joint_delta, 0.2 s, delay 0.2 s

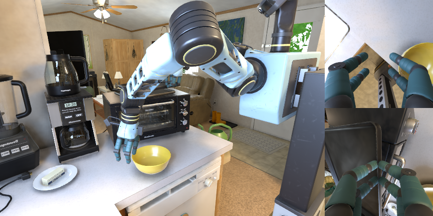R joints 105 -4 -93 66 77 -82 -109, 575 90 1252, 49 1 -87, -87 0 -49, 0, tips 19 -7 130, 19 6 129, -19 6 129, -19 -7 131. L joints 34 122 -63 122 -87 50 -39, 301 520 1082, 12 11 -99, 67 -74 0, 40, tips 18 28 131, 19 -28 131, -19 -28 131, -19 28 131. Torso joints 867. Camera -244 762 1434, 77 -57 -29, -60 -80 -2

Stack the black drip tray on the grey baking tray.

R471441493352477547423500t500528481i500465473m500463470r500541462 L501502499502500499500500t500500500i500500500m500500500r500500500
